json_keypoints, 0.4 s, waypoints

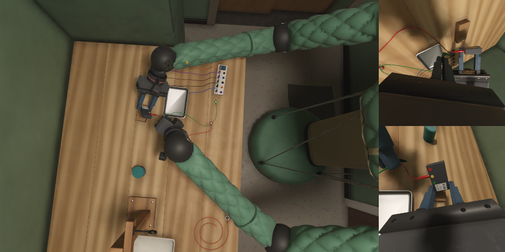R 857 -164 84, 44 65 -61, 85 -9 52, 34. L 770 -105 103, 21 -53 -82, 70 -50 51, 4. Camera 692 31 1014, 0 -12 -99, -100 5 0
{"right": {"points": [803.6, -242.1, 157.2, 833.9, -161.3, 69.6, 879.9, -166.3, 97.5]}, "left": {"points": [744.6, -41.5, 201.3, 778.7, -111.4, 109.1, 761.5, -99.2, 96.8]}}

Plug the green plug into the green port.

{"right": {"points": [803.7, -241.9, 157.1, 838.0, -161.5, 72.0, 875.8, -165.6, 94.8]}, "left": {"points": [746.7, -63.2, 193.0, 786.9, -145.3, 114.6, 770.7, -140.6, 103.9]}}
